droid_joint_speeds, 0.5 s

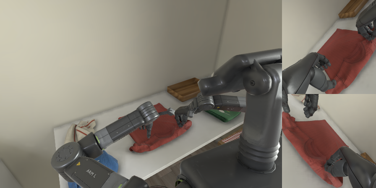R joints 81 49 -73 119 -125 71 -136, 500 -128 57, 0 -1 -100, 89 45 0, 0, tips 15 42 125, 21 47 125, 6 52 126, -12 47 122, -28 49 109. L joints 88 37 -73 122 51 -91 69, 484 80 102, 0 0 -100, -98 17 0, 45, tips 15 -17 125, 21 -77 125, 4 -77 125, -12 -77 122, -27 -79 109. Torso joints 174. Base. Camera -69 292 675, 81 -28 -51, -35 -93 -5

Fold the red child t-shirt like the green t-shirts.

[0.00, 0.00, 0.00, 0.01, 0.00, 0.00, 0.00, 1.00, 0.000, 0.000, 0.000, 0.000, 0.000, 0.000, 0.000, 0.000, 0.000, 0.000, 0.000, 0.000, 0.000, 0.000, 0.000, -0.12, -0.04, -0.10, -0.01, -0.23, -0.11, 0.28, 0.67, 0.000, -0.014, -0.003, 0.000, 0.008, 0.000, 0.000, 0.008, 0.000, -0.001, 0.009, 0.001, 0.000, 0.007, -0.001, 0.000, 0.000, 0.000, 0.000]
